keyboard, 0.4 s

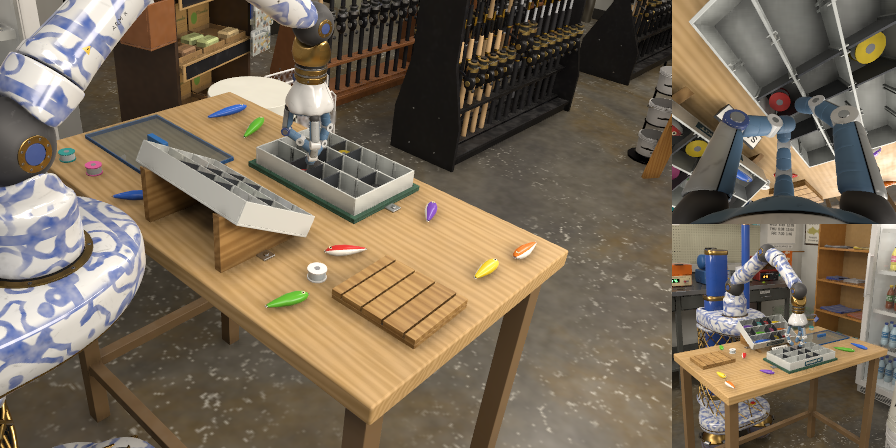R -19 578 1174, 0 100 1, 97 0 -24, 18, tips 0 5 130, 20 12 147, -20 11 146. Base. Camera 647, 3 53 85, 100 -6 0

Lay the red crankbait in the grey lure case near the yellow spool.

> z11 thumb 0 13 -14
